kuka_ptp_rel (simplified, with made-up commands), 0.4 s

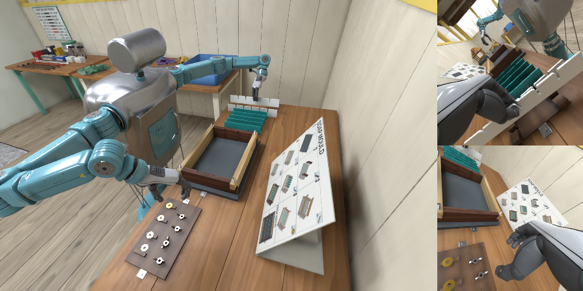R joints 110 93 -81 126 100 -66 -1, 424 -345 172, 0 0 -100, 82 57 0, 52, tips 15 13 124, 21 80 125, 4 80 125. L joints 94 68 -80 50 127 -102 -104, 474 504 90, 0 -8 -100, 0 100 -8, 0, tips 15 -38 124, 21 -51 126, 4 -53 125. Torso joints 215. Base. Camera 726 -631 660, -33 71 -63, 93 37 -7

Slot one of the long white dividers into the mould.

R: PTP_REL {A1 0.25, A2 0.01, A3 0.27, A4 0.01, A5 0.21, A6 -0.34, A7 0.07}
R: GRIP(51.9)
L: PTP_REL {A1 8.87, A2 6.77, A3 -2.00, A4 18.62, A5 2.44, A6 7.07, A7 20.27}
SET_torso({t1 -1.8})
